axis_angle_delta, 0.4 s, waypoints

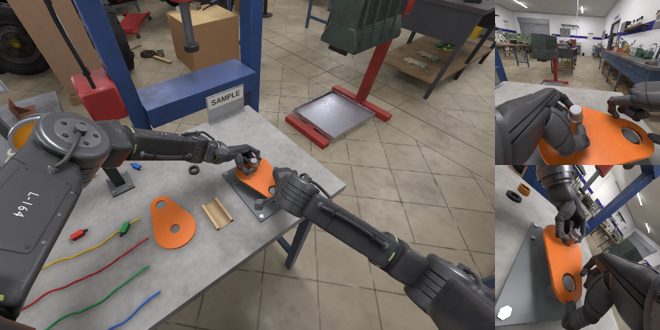R 520 -91 909, 17 -7 -98, 98 9 17, 30, tips 13 10 91, 13 69 92, 5 37 62, -8 34 56, -18 33 50. L 589 -27 921, -33 -63 -70, -86 51 -5, 9, tips 15 -25 90, 15 -56 91, 6 -39 52, -8 -35 47, -18 -35 42. Base. Head 0 49. Camera 135 -1 1459, 66 0 -75, 0 -100 0

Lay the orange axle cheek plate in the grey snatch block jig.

right position: 0.2 0.2 -2.8; rotation: 0.40 0.07 -0.92 0.4; gripper: 1.6; thumb: 0.4 0.2 -0.3; index: 0.0 0.0 0.0; middle: -0.1 0.0 0.0; ring: 0.0 0.0 0.0; little: 0.0 0.0 0.0
left position: -0.4 -0.4 -3.1; rotation: 0.79 -0.18 0.59 0.5; gripper: 0.0; thumb: 0.0 -1.1 -0.5; index: 0.2 1.3 -0.7; middle: 0.0 0.1 0.1; ring: 0.0 0.1 0.1; little: 0.0 0.0 0.0
base: 0.0 0.0 0.0
